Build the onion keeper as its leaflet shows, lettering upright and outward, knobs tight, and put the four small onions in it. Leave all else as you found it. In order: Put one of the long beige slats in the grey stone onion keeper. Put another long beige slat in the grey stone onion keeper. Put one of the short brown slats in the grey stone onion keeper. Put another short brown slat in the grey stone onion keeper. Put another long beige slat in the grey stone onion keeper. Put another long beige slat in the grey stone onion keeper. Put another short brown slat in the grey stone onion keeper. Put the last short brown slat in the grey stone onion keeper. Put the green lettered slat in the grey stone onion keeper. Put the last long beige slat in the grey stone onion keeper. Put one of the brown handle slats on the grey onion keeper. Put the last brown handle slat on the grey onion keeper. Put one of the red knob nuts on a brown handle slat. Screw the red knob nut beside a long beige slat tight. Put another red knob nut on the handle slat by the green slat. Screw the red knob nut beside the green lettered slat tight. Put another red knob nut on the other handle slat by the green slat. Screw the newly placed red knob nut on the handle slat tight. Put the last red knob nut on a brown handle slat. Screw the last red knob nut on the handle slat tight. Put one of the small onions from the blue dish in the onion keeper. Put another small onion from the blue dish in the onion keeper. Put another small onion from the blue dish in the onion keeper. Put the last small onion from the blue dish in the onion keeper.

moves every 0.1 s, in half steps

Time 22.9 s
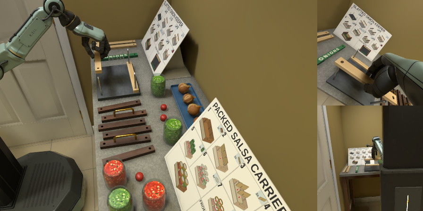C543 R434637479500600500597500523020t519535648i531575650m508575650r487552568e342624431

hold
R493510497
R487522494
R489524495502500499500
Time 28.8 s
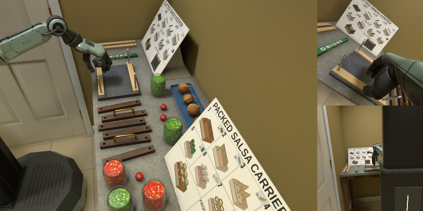C543 R432655478500600501597500523035t519529649i531583650m508583650r487548580e330611424

R503498498500498500500
R513500491500488500500
R528502484500478500500
R539504476500468500500
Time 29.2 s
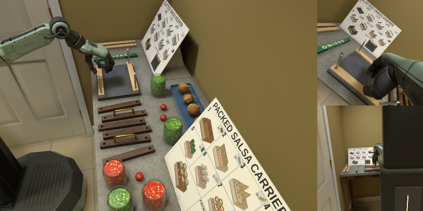C543 R435656476500600501595500532035t519529649i531583650m508583650r487548580e331611424

R547506469500460500500
R547504466500456500500
R544504466500456500500
R543504464500456500500
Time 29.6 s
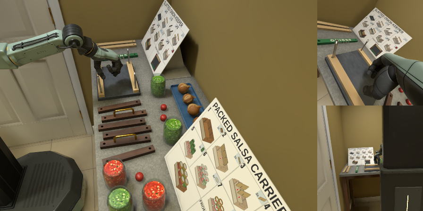C543 R445657469500600501579500561035t519529649i531583650m508583650r487548580e341610427

R540504459500452500500
R538506456499448498500
R537506451499446498500
R532506447500444500500
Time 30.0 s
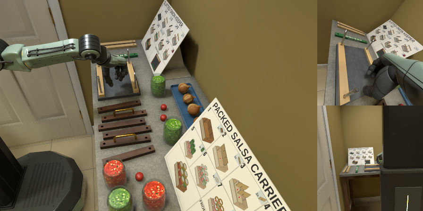C543 R455658458500600501545499589035t519529649i531583650m508583650r487548580e357607426

R526506445500444500500
R520506443498442501500
R513506443498442501500
R506506441498444501500
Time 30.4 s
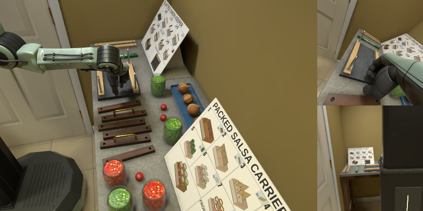C543 R458660445500600501502499600035t519529649i531583650m508583650r487548580e375601421

R500508442498446501500
R496512447498450501500
R496514462497466499500
R498514479497482499500
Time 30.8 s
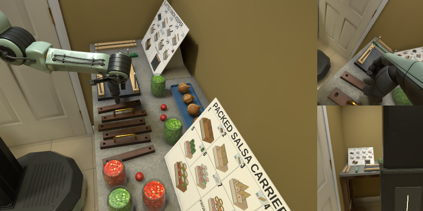C543 R458663435501600501471499596035t519529649i531583650m508583650r487548580e387594418

R498510494498492501500
hold
hold
hold
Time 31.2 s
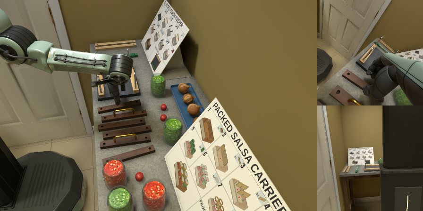C543 R458663435500600500469500595035t519529649i531583650m508583650r487548580e388593417

R500516500
R500532500497500499500
R498542501
R499544503
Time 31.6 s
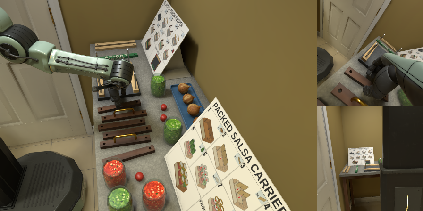C543 R458671435500600499469501595035t519529649i531583650m508583650r487548580e389593418

R500534500500500500500
R502520499
R500510500
hold
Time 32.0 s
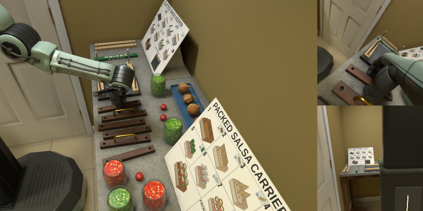C543 R458675435500600499469501595035t519529649i531583650m508583650r487548580e391591417

hold
Rt500502500i500498500m500498500
Rt500505500i500495500m500495500
hold
Rt500505500i500495500m500495500
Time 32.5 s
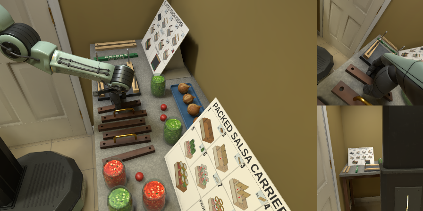C543 R458675435500600499469501595028t519533649i531579650m508579650r487548580e391591417

Rt500504500i500495500m500495500
Rt500504500
Rt501507498i499497499m500497499
Rt502522493i498491497m499491496r500500497
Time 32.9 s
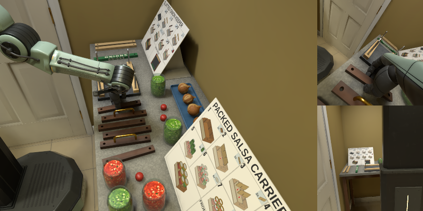C543 R458675435500600499469501595023t519534649i531576650m508576650r487548580e391591417

Rt504534487i498485495m499486493r500500496
Rt503531488i498485495
Rt503532488i498483494m499484493r500500497
Rt503531488r500500497
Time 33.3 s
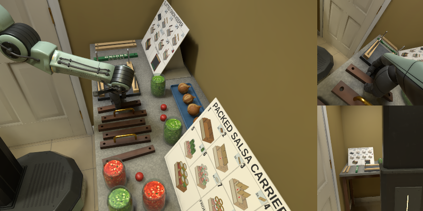C543 R458675435500600499469501595020t520537648i531576650m508576650r487548575e391591417

Rt503530489i498484495m500485494r500500497
R500498500t503527490i498486495m500486494r500501497
R500486500t503526491i498487496m500487495r500501497
R501470502t502525492m499488495r500501497
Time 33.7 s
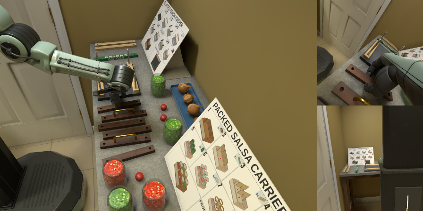C543 R458674435500600499469501595020t519537648i531576650m509576650r487549571e391592417

R506446508t502524492i498488496r500501497
R513426516500502500500t502523493
R519418526t502522493m499489495r500501498
R520416534501502502500r500502499
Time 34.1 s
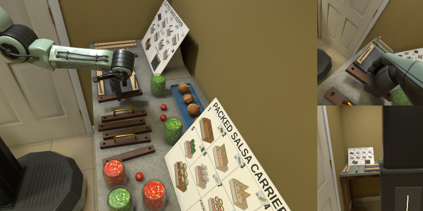C543 R460659439500600499470501595020t519536648i530575650m508576650r487550568e389593419

R518416541501504502500i499489497
R511418546500506500500t502524492i499488496m499488495
R494426552500506500500
R477440556501506502500
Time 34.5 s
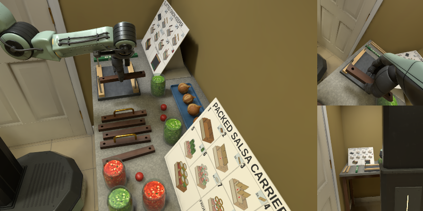C543 R463643447501600499473501596020t519536648i531575650m508576650r487552567e390593423

R464468550501506502500
R460492541501504502500
R472506526t502525492m500488495
R488512510503502501500
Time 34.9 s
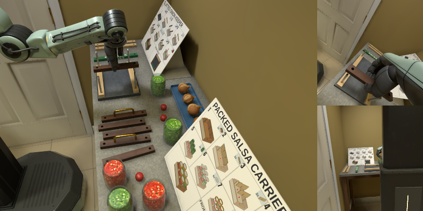C543 R455637458500600499476501597020t519536648i531575650m508576650r487552567e383597426

R497510502
hold
hold
hold
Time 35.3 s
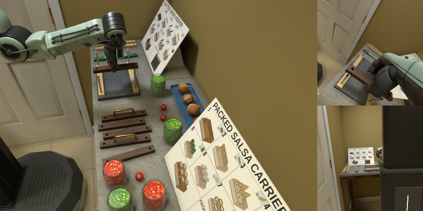C543 R454638458500600500477500597020t519536648i531575650m508576650r487552567e382597426

R502508492
R503516483500502500500
R503516486
R501512494
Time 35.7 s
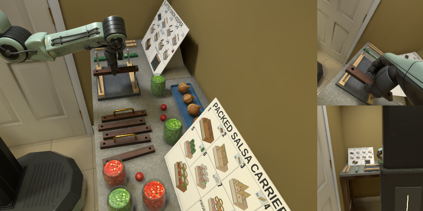C543 R455641456500600500478500597020t519536648i531575650m508576650r487552567e382597425

R500512500
R498512501
R500510500
R500508500
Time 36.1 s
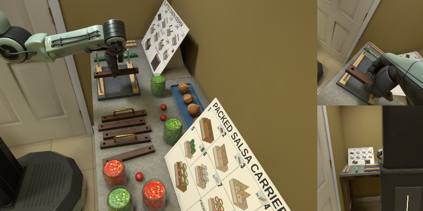C543 R455644456500600500478500597020t519536648i531575650m508576650r487552567e382598425

R500506500
R500502500
hold
hold
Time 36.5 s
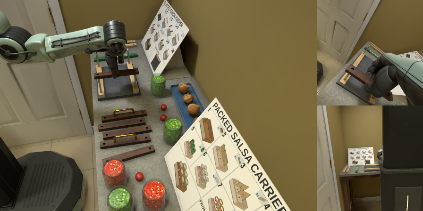C543 R455644456500600500478500597020t519536648i531575650m508576650r487552567e382598425

R500506500498494501500
R500512500498492501500
R500510500500504500500
R500506500500514500500
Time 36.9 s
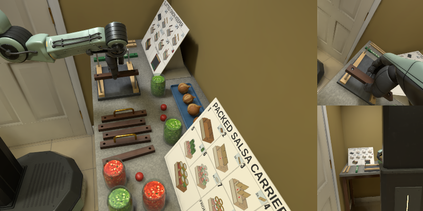C543 R455646456499600500478500598020t519536648i531575650m508576650r487552567e382597425

R500508500500508500500
R500508500500496500500
R500504500500494500500
hold
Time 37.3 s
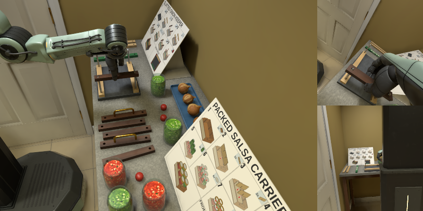C543 R455648456499600500477500597020t519536648i531575650m508576650r487552567e382598425

hold
hold
R500514500
R502532499
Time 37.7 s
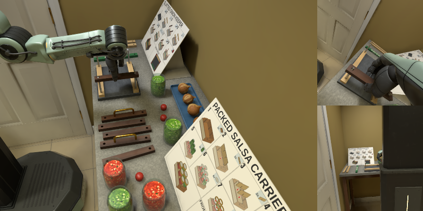C543 R455650456499600500478500597020t519536648i531575650m508576650r487552567e382598425

R500544500
R500548500t503524492
R499552498
R499550498
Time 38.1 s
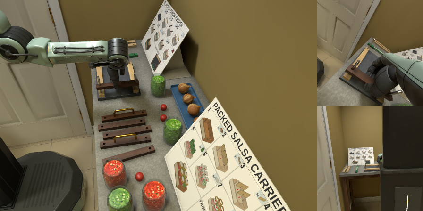C543 R455661456499600500477500597020t519536648i531575650m508576650r487552567e382598425

R500538500
R500524500t502519494i498491497m499491496
R500512500t501506498i499497499m500497499
Rt500499500i501500500m500501500
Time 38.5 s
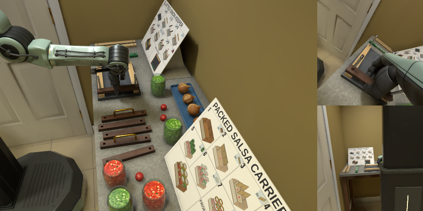C543 R455666456499600500477500597022t519535648i530576650m508576650r487552567e382597425

Ri501501500
Ri500501500m500501500
Rt500499500
Rt500498500i500503500m500503500
Rt500494500i500506500m500506500r500498503
Rt500495500r500497507
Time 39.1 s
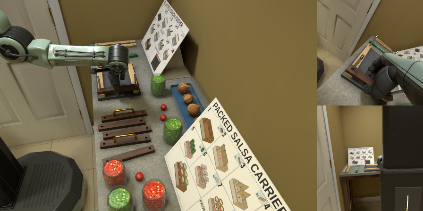C543 R455666456499600500477500597028t519532649i531579650m508579650r487552568e382597425

Rt500498500r500497508
Rr500499507
Rr500500505
Rr500500503
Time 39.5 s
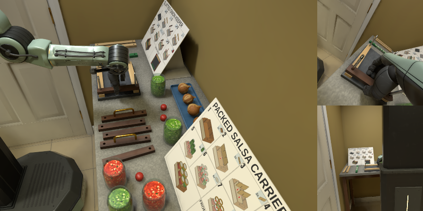C543 R455666456499600500477500597035t519529649i531583650m508584650r487549578e382597425

Rr500500502
hold
R500498500
R500486500
R501472494500506500500
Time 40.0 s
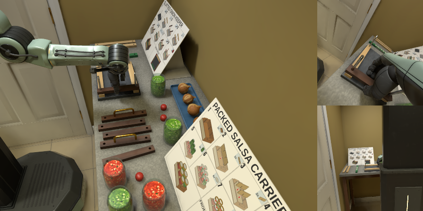C543 R455664456499600500477500597035t519529649i531583650m508584650r487549580e382598425

R505462482500520500500
R510458467500534500500
R512464453500546500500
R516472444500556500500
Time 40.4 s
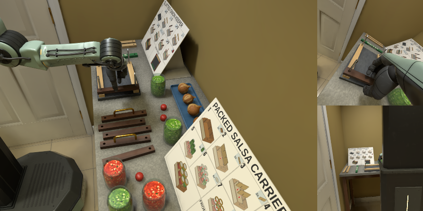C543 R457656449500600500502500600035t519529649i531583650m508584650r487549580e376601422

R518478440500562500500
R517480438500562500500
R516484441499560498500
R516486441497560499500
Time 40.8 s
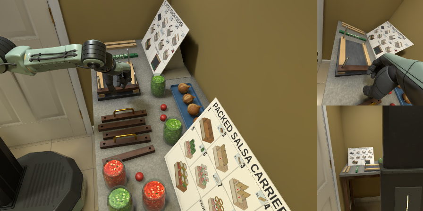C543 R461651435500600500547500588035t519529649i531583650m508584650r487549580e367604419

R516488441497560499500
R518490440499562498500
R518492440499562498500
R518496440497560499500
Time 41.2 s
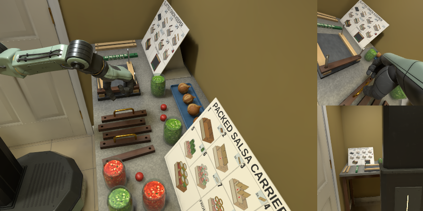C543 R465649422499600500582500557035t519529649i531583650m508584650r487549580e360607418

R519498442497560499500
R516502441499560498500
R516504441499562498500
R518506440497562499500
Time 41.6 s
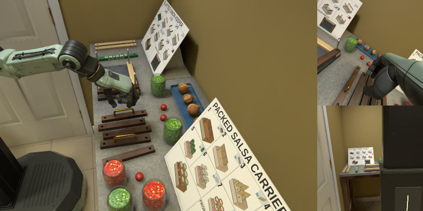C543 R468649409500600501599500513035t519529649i531583650m508584650r487549580e357607419

R518510440497560499500
R519512442497560499500
R519514442498562501500
R519518442498562501500
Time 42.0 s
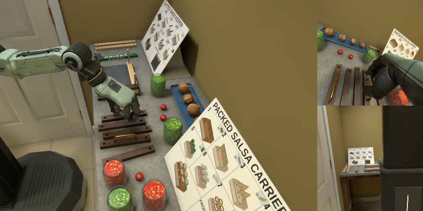C543 R472651396500600501594501466035t519529649i531583650m508584650r487549580e359607418

R519520442497560499500
R517520443496560501500
R516524441496562501500
R519528442497560499500
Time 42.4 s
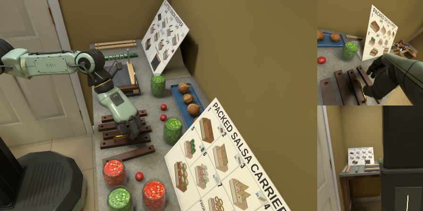C543 R476655384500600501573501431035t519529649i531583650m508584650r487549580e368604417

R517530446498556501500
R514530452498550501500
R510526467498534501500
R503520483497518502500
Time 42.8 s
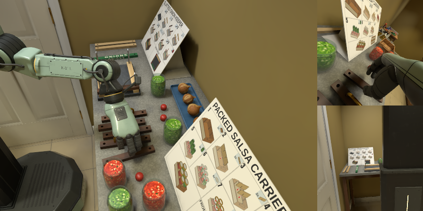C543 R479662372500600501538501407035t519529649i531584650m508584650r487549580e379599415

R501510494
R500504500
hold
hold
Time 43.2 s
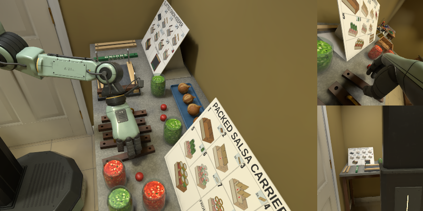C543 R479663371500600500535500406035t519529649i531584650m508584650r487549580e381598415

R501516502
R501532502
R500542500
R500542500501500497500
